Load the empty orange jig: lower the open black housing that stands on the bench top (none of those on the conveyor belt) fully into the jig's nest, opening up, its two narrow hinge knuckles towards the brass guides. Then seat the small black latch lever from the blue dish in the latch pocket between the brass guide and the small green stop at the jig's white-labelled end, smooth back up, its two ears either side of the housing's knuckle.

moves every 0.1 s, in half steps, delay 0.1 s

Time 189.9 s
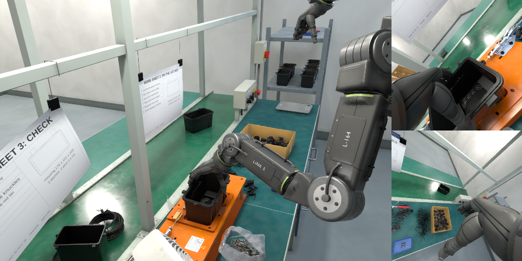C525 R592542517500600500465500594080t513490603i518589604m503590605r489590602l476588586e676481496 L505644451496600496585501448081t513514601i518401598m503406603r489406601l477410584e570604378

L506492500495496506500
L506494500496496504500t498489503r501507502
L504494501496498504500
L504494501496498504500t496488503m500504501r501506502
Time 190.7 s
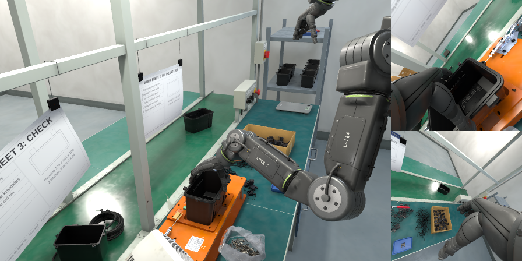C525 R592542517500600500465500594080t513490603i518589604m503590605r489590602l476588586e676481496 L506642451491599490586503450081t513514601i518401598m503406603r489406601l477410584e571605380

hold
hold
L501496499
L499496499504502498500
L497496497505504497500
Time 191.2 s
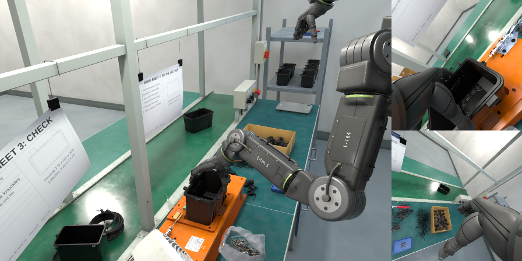C525 R592541516500600500465500594080t513490603i518589604m503590605r489590602l476588586e676481496 L506642451491599491586503450081t513514601i518401598m503406603r489406601l477410584e571605380

L497496497508504497500
L497498497507504495500
L499500499t497488503m501504501r501508502
L499502499
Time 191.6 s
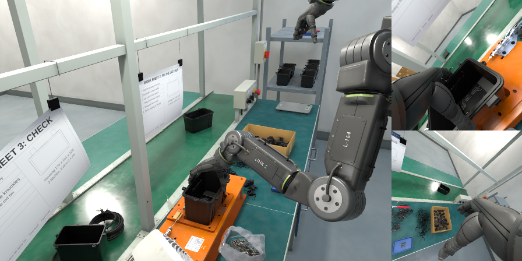C525 R592542516500600500465500594080t513490603i518589604m503590605r489590602l476588586e676481496 L505642451493600495585504448081t513514601i518401598m503406603r489406601l477410584e571604378

L500502500
L500502500
hold
L501502499
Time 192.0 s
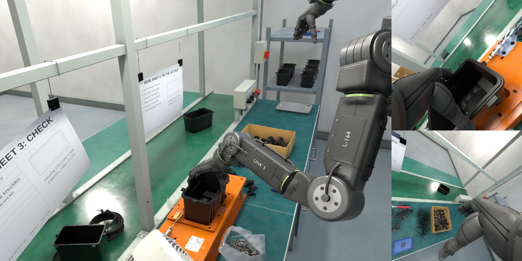C525 R592542517500600500465500594080t513490603i518589604m503590605r489590602l476588586e676481496 L504643451494600495585503448081t512514601i518401598m504406603r489407601l477410584e570604378

L503502500
L504502498
L507502498
L508502497
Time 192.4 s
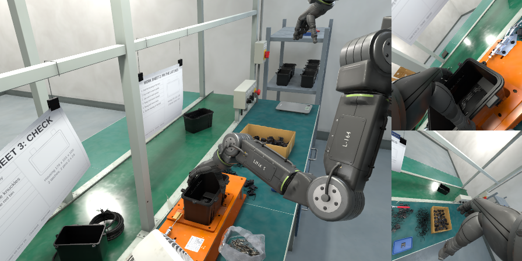C525 R592541516500600500465500594080t513490603i518589604m503590605r489590602l476588586e676481496 L504644451494600495585503448081t512514601i518402598m504406603r489407601l477410584e571604378

L510502495
Lt498487503i500503501m500503500r500507502
L505502497
L504506498
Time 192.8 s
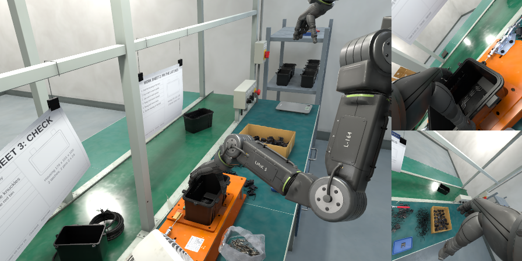C525 R592542517500600500465500594080t513490603i518589604m503590605r489590602l476588586e676481496 L505645450493600495585503448081t512514601i518401598m504406603r489407600l477410584e571604378

L503508500
L501506501
hold
L501500499
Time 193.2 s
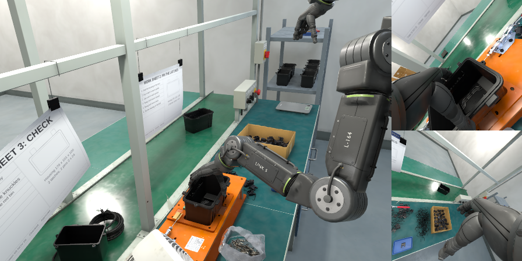C525 R592542517500600500465500594080t513490603i518589604m503590605r489590602l476588586e676481496 L505646451493600495585503448081t513513601i517401598m504406603r489406600l477410584e572604378

hold
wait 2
L501502499500500497500
L500508500498500496500
L497518503497500495500
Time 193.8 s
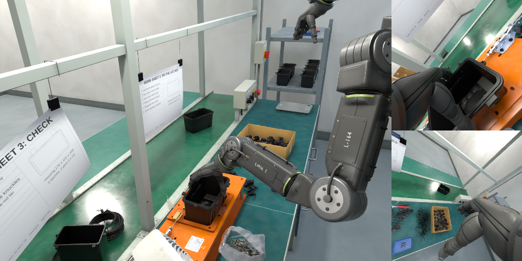C525 R592541516500600500465500594080t513490603i518589604m503590605r489590602l476588586e676481496 L505647450494600495585503448081t513513601i517401598m504406603r489406600l477410584e571604378

L497528503497500495500
L496534502497500495500
L499538499498500496500
L500536497
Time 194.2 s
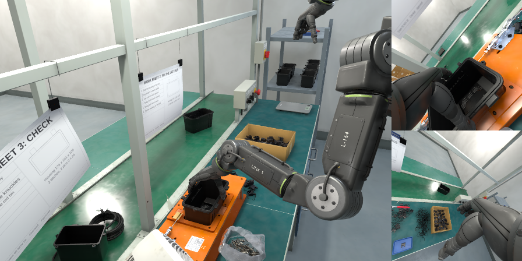C525 R592542517500600500465500594080t513490603i518589604m503590605r489590602l476588586e676481496 L504652451498600493585498448081t513513601i517401598m504406603r489406600l477410584e570605381

L501534496
L501528496
L503522497
L501516499t497489503m499504501r502507502
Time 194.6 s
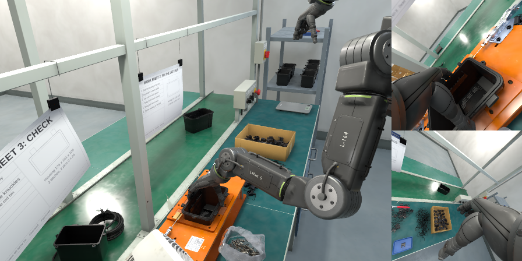C525 R592541516500600500465500594080t513490603i518589604m503590605r489590602l476588586e676481496 L504658451499600493585497448081t513513601i517401598m504406603r489406600l477410584e570605382

L501512499
hold
L503502497500500500500
hold
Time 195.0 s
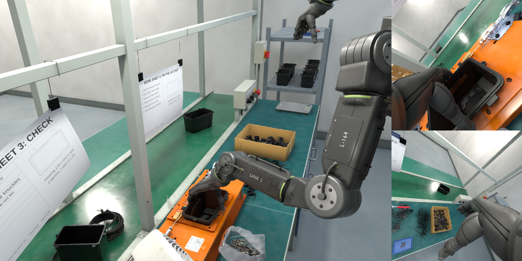C525 R593542517500600500465500594080t513490603i518589604m503590605r489590602l476588586e676481496 L504660451499600493585498448081t513514601i518401598m503406603r490407600l477410584e571606382

L503498497
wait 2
Lt498494502i500501501m500502500r500503501
Lt500499500i500500501m500500501r500500501
Lt500501499i500499499m500499499r500499499l500499499
Lt500501499i500499499m500498499r500499499l500498499
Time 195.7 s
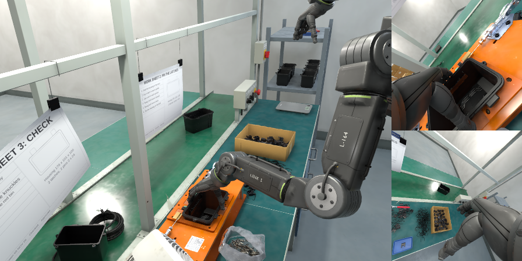C525 R592542517500600500465500594080t513490603i518589604m503590605r489590602l476588586e676481496 L504661451499600493585497448081t513515601i518400598m503406603r490406600l477410584e571606382

Lt498502499i500498498m500498498r500498498l500497498
Lt498503499i500497498m500497498r500497498l500497498
Lt502508495i500494495m500492493r500492494l499492493
Li500495497m500493495r500492494l499492494
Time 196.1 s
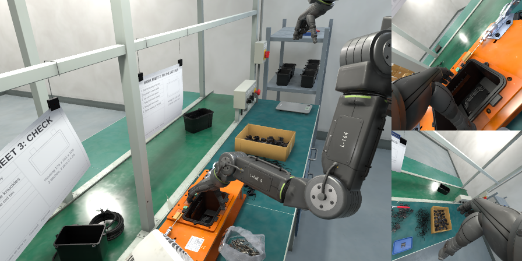C525 R592541516500600500465500594080t513490603i518589604m503590605r489590602l476588586e676481496 L504661450499600493585497448081t512517600i518398596m503403601r490404598l477408582e571606382

Lt500506496i500498499
Li500501501
L501492499i500503502r500499500l500499499
L501482499
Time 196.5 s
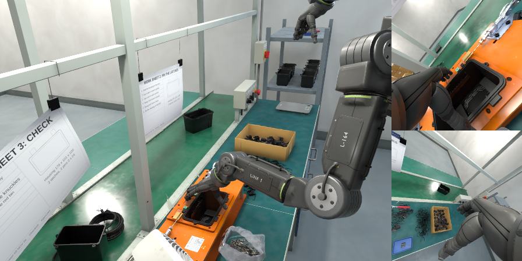C525 R592542516500600500465500594080t513490603i518589604m503590605r489590602l476588586e676481496 L504661450499600493585497448081t513525595i518395594m503396596r490396593l476400576e571606382

L503466500
L503452500
L503448500
L501456499
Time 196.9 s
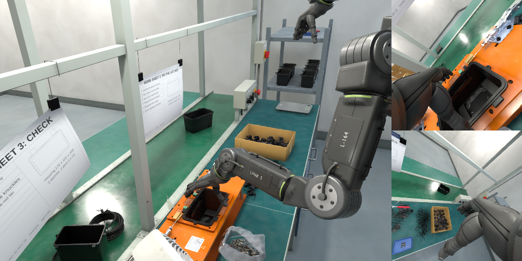C525 R592542516500600500465500594080t513490603i518589604m503590605r489590602l476588586e676481496 L504656451499600493585498448081t512525595i518397595m503396596r490395593l476399575e570605381

L501470499
hold
L503492500
hold
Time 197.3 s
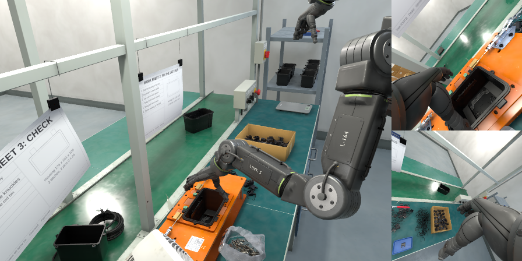C525 R592542516500600500465500594080t513490603i518589604m503590605r489590602l476588586e676481496 L504650450499600493585497448081t512525595i518397595m503396596r490395593l476399575e569605380

hold
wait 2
L503498497t500499501i499502502m500506502r500501501
Lt500494504i497506505m500532503r499520506l500507506
Lt501490506i495511507m501558487r500554497l502533514
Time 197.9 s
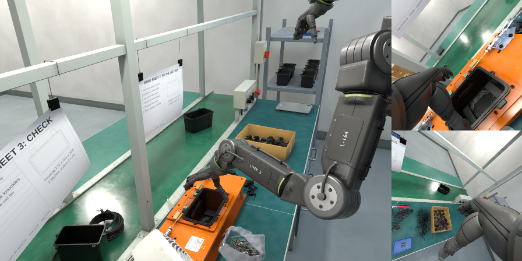C525 R593542516500600500465500594080t513490603i518589604m503590605r489590602l476588586e676481496 L504650451499600493585497448081t512525595i518397595m503397596r490396593l476399575e569605380

Lt503488507i496512507m502557470r501565474l505560500
Lt501490505m502536465r502549459l506560473
Li499505502m501513477r502521467l505535463
Lt498497501l502510474
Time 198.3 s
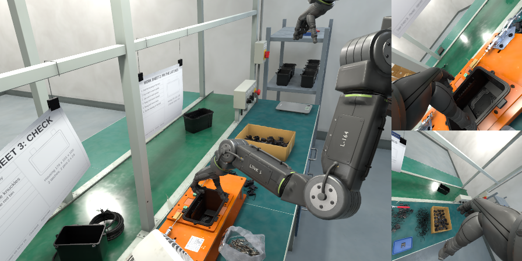C525 R592541516500600500465500594080t513490603i518589604m503590605r489590602l476588586e676481496 L504650450499600493585497448067t514514602i513409603m505460573r490462574l480457578e569605380

Lt499499500m500501497l500501490
Lr500500496l500500497
Ll500500497
hold
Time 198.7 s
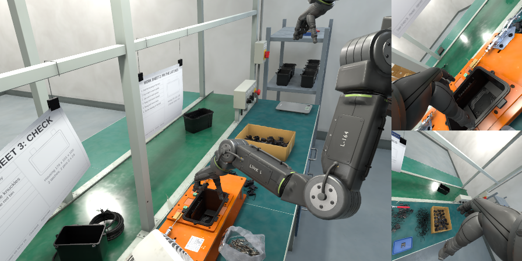C525 R592542516500600500465500594080t513490603i518589604m503590605r489590602l476588586e676481496 L504650450499600493585497448061t513510603i513411604m505463563r492467558l482468552e569605380

hold
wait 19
L510498506500504500500t500492501i500509500
L521498513500510500500t500487497i500516492
L539496529500518500500t500484490i500517488
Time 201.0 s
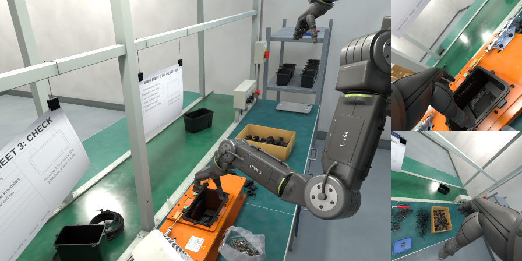C525 R592542516500600500465500594080t513490603i518589604m503590605r489590602l476588586e676481496 L504650451499600493585497447058t513509603i513413604m505463563r492466555l482467550e569605380

L558494540501528499500t500487487i500512488
L574494555501536499500t500490490i500509494
L585494561503542500500t500493495i500503498
L589494565503544500500t500496498i500504499
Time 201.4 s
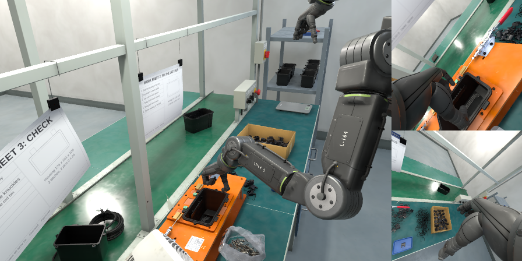C525 R593541516500600500465500594080t513490603i518589604m503590605r489590602l476588586e676481496 L514650458498600493575497434029t513490592i513434592m505463563r492466555l482467550e570605380

L591494567501546499500t500496499i500502500
L591492567501546499500t500496499i500504499m500500499
L591494567501546499500t500499500i500501500
L591494567501546499500t500498500i500504499
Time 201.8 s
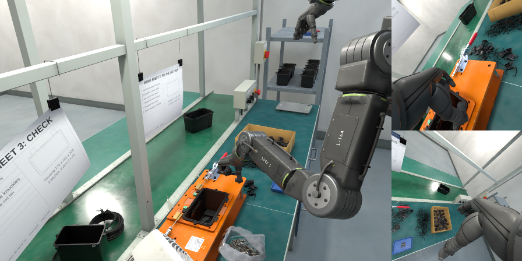C525 R593541516500600500465500594080t513490603i518589604m503590605r489590602l476588586e676481496 L527649468496600495557498418023t513486590i513436591m505463563r492466555l482467550e569605381

L589498565503546497500t501493499i501508498m500500497r500500498l501499498
L585504564503546497500t501500500i500499500m500501500r500499500l501500500
L583512563503546497500t500502500r500500501l500500501
L588520567501546499500m500500502r500500501
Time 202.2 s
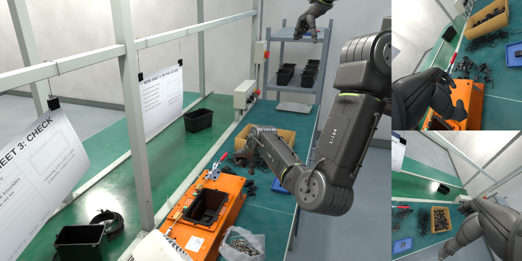C525 R593542517500600500465500594080t513490603i518589604m503590605r489590602l476588586e676481496 L542649480496600496534498406016t514481590i514442590m505463561r492466554l482467549e566606386

L593530569501544499500
L595542571501544499500
L595550571504546498500
L593556569504546498500
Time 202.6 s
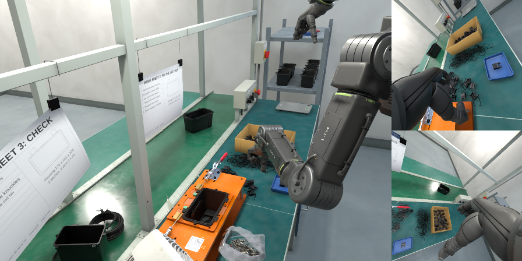C525 R592542516500600500465500594080t513490603i518589604m503590605r489590602l476588586e676481496 L556654491496600498508498400022t513485590i514437591m505463562r492466556l482467550e565608395

L592560568503546500500
L589562568501546499500
L586560566501544499500
L570552554501540499500
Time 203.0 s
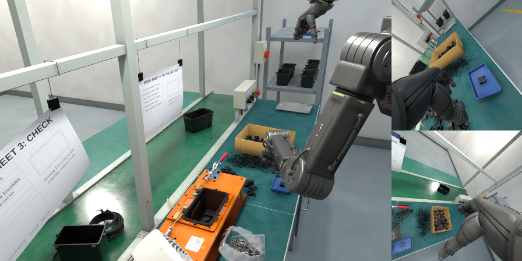C525 R593541516500600500465500594080t513490603i518589604m503590605r489590602l476588586e676481496 L572664504496600500481499402023t513485590i514437591m505463563r492466556l482467550e566609407

L555546541501532499500
L538548526501522499500
L527552518
L516546509
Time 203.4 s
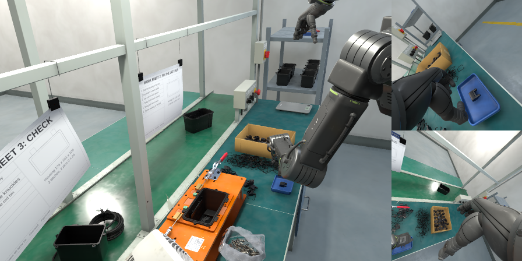C525 R593542517500600500465500594080t513490603i518589604m503590605r489590602l476588586e676481496 L582673512496600501462499408023t513485590i514437591m505463563r492466556l482467550e567609419

L509534505
L503520500
hold
hold
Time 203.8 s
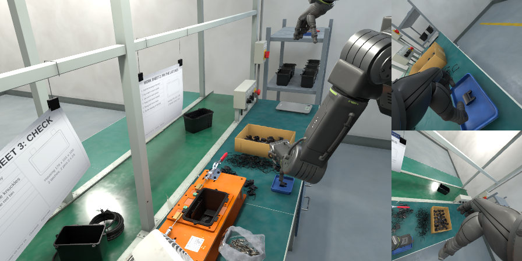C525 R593541517500600500465500594080t513490603i518589604m503590605r489590602l476588586e676481496 L584680513497600501460500408023t513485590i514437591m505463563r492466556l482467550e569609423

hold
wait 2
L503508497
L503518497
L501526496501502501500
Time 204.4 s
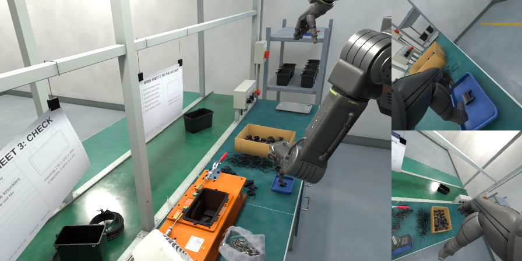C525 R593541517500600500465500594080t513490603i518589604m503590605r489590602l476588586e676481496 L584681513497600501460500408023t513485590i514437591m505463563r492466556l482467550e569609423

L501528496
L501526496
L501522496
L501518499
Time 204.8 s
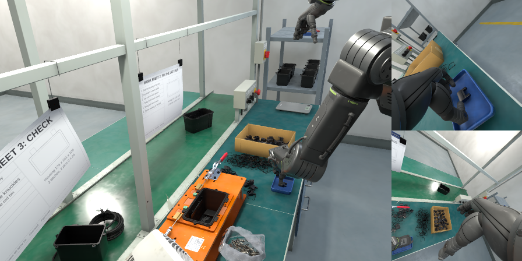C525 R593541517500600500465500594080t513490603i518589604m503590605r489590602l476588586e676481496 L584685513496600502459500409023t513485590i514437591m505463563r492466556l482467550e570609425

L501514499
L501510499
hold
L501500499
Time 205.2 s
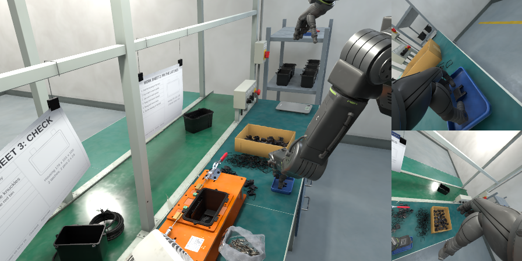C525 R593541517500600500465500594080t513490603i518589604m503590605r489590602l476588586e676481496 L584688513496600502459500409023t513485590i514437591m505463563r492466556l482467550e571609426

hold
hold
Lt501496500i501505500
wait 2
Lt500497500i500504500
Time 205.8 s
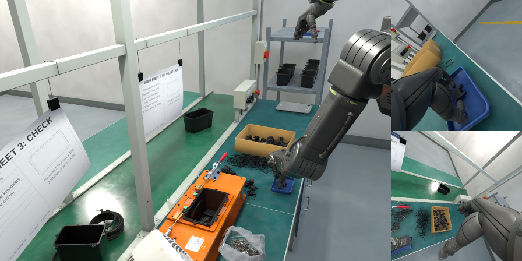C525 R593541517500600500465500594080t513490603i518589604m503590605r489590602l476588586e676481496 L584689513496600502459500409017t514482590i514441591m505463563r492466556l482467550e571609427

Li500504501
Lt500498500i500504501
Lt500497500i500504500
Lt501496500i501505500
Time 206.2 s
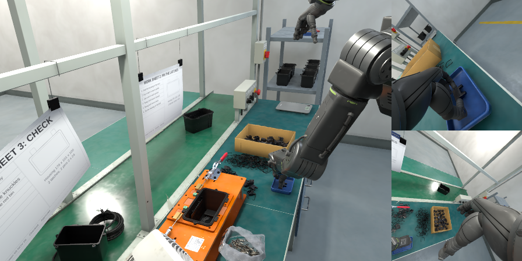C525 R593541517500600500465500594080t513490603i518589604m503590605r489590602l476588586e676481496 L584689513496600502459500409013t514480590i514444592m505463563r492466556l482467550e571609427

Lt500497500i500501500
Lt500499499i500502499m500500499l501500499
Lt500497498i500504497m500500497r500500497l501500498
hold
Lt501496499i501506498m500500497l500500498
Lm500500497r500500498l500500498
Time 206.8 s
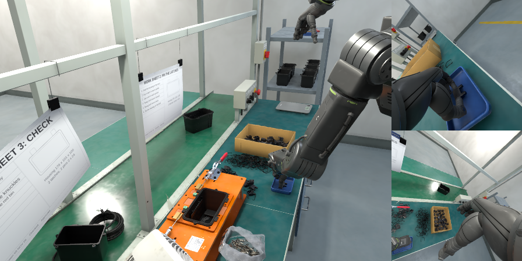C525 R593541517500600500465500594080t513490603i518589604m503590605r489590602l476588586e676481496 L584689513496600502459500409010t514477590i515446591m505463560r492466554l482467549e571609427

Lt500497499r500500498
Lm500500497r500500498l501500498
hold
Lm500500498r500499498l500499498
L501496499
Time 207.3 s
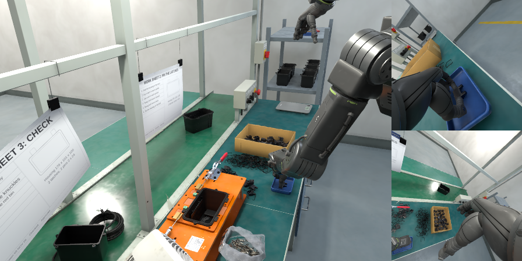C525 R593541517500600500465500594080t513490603i518589604m503590605r489590602l476588586e676481496 L584688513496600502459500409010t515477591i515446592m505463556r492466551l483467546e571609427

L501486499
L500474497
L497456495m500499499r500499499l500499499
L493440493
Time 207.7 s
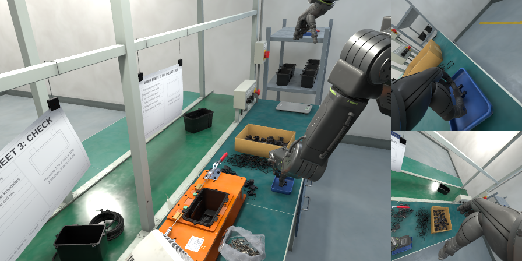C525 R593542517500600500465500594080t513490603i518589604m503590605r489590602l476588586e676481496 L584685512496600502459500409010t514477591i515446592m505463555r492466549l482466544e570609424

L488418489
L482398487
L476386482
L467384476
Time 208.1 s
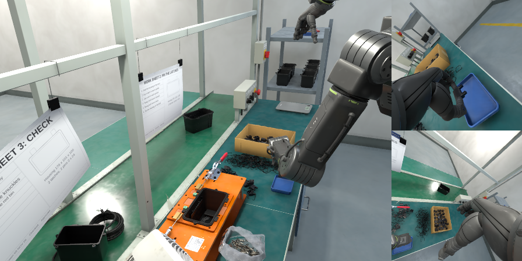C525 R593541517500600500465500594080t513490603i518589604m503590605r489590602l476588586e676481496 L581672511496600502459500409010t514477591i515446592m505462554r492465549l482465544e566608419

L451398468
L433416454500502500500
L416446444500502503500
L404470436
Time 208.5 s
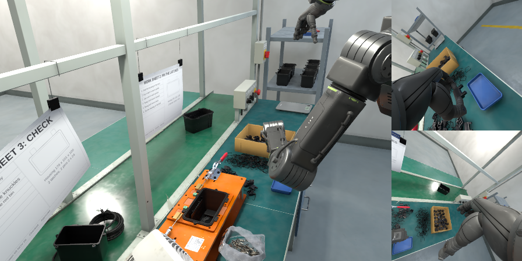C525 R593542517500600500465500594080t513490603i518589604m503590605r489590602l476588586e676481496 L573655505496600502459501409010t514477591i515446592m505462554r492465549l482465544e557605411

L400488432500502503500e442460438
L395496431502500504500
L397498433502500504500
L397498433502500504500
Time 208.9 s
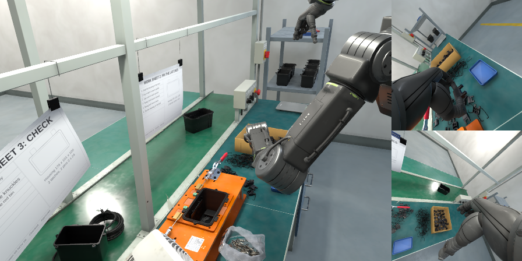C525 R592542516500600500465500594080t513490603i518589604m503590605r489590602l476588586e676481496 L555653494494600503459500409010t514477591i515446592m505462554r492465549l482465544e547599400

L397498433502502504500
L397500433
L397500433500500506500
L397498433500500506500e472454462
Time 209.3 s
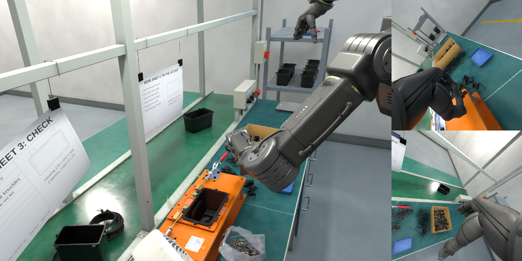C525 R592542516500600500465500594080t513490603i518589604m503590605r489590602l476588586e676481496 L537653483492600504458501409010t514477591i515446592m505462554r492465549l482465544e538589391

L398498431
L398498431502500504500
L397498433502500504500
L397498433502500504500
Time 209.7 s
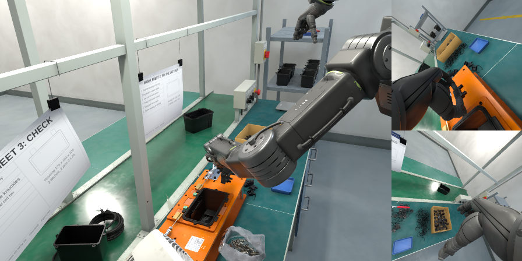C525 R592541516500600500465500594080t513490603i518589604m503590605r489590602l476588586e676481496 L519653471490599505458500409010t514477591i515446592m505462554r492465549l482465544e534582385

L397498433500502506500
L398498431500502506500
L398498431500502506500
L400498432502500504500
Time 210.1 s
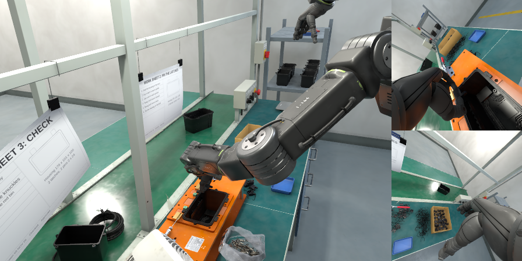C525 R592541516500600500465500594080t513490603i518589604m503590605r489590602l476588586e676481496 L501653460487599506457500410010t514477591i515446592m505462554r492465549l482465544e533579382

L407498436502500507500
L416500441
L430510452
L447518464
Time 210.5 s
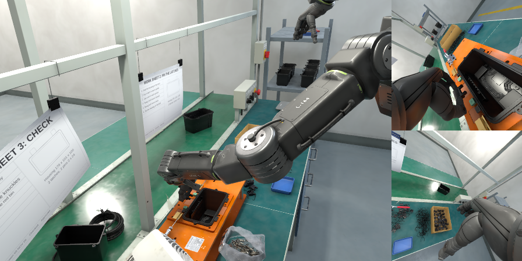C525 R592541516500600500465500594080t513490603i518589604m503590605r489590602l476588586e676481496 L483654448485599508457500410010t514477591i515446592m505462554r492465549l482465544e532579386

L469524478
L487524488
L498516496
L501508499
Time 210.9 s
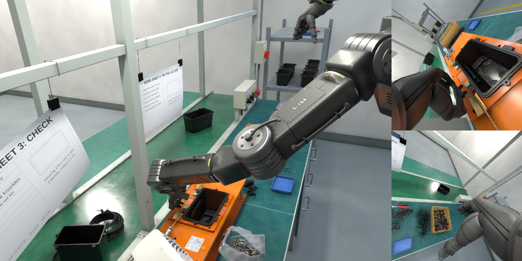C525 R592542517500600500465500594080t513490603i518589604m503590605r489590602l476588586e676481496 L479657446485599508457500410010t514477591i515446592m505462554r492465549l482465544e531581391

hold
hold
hold
L501504501501500501500
L497508503
